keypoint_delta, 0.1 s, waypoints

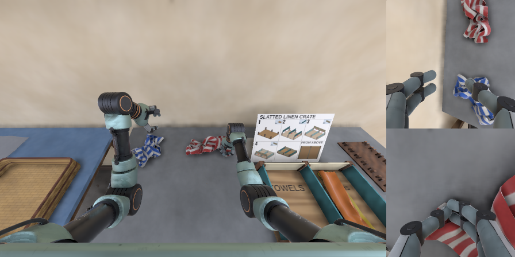R 205 715 432, -3 100 3, -83 -4 56, 0, tips 0 -7 146, 12 3 147, -12 5 147. L -178 435 440, 24 82 51, 0 53 -85, 44, tips 0 31 146, 12 -30 147, -12 -30 147. Base. Head 0 48. Camera 733, 0 74 67, 100 0 0

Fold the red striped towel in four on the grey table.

R500499501506500495498500500t500524487i500481490m500480491 L500500500t500500500i500500500m500500500 B500500500 E500498
